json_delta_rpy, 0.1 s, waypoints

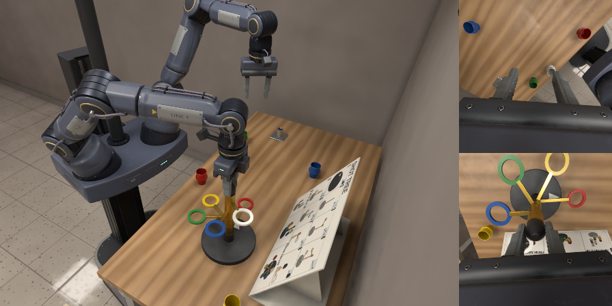R 576 -2 240, 0 0 -100, -27 96 0, 29. L 422 301 358, 0 0 -100, -70 -71 0, 54. Base. Camera 956 -454 816, -51 60 -61, 75 66 2

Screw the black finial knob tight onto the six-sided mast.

{"right": {"position": {"x": 0.0, "y": -0.5, "z": -0.2}, "rotation": {"roll": -0.1, "pitch": 0.0, "yaw": -11.5}, "grip": 0.19}, "left": {"position": {"x": 0.5, "y": -0.1, "z": 0.4}, "rotation": {"roll": 0.1, "pitch": 0.0, "yaw": -0.4}}, "base": {"forward": 0.2, "left": 0.2, "turn_left": 0.0}}
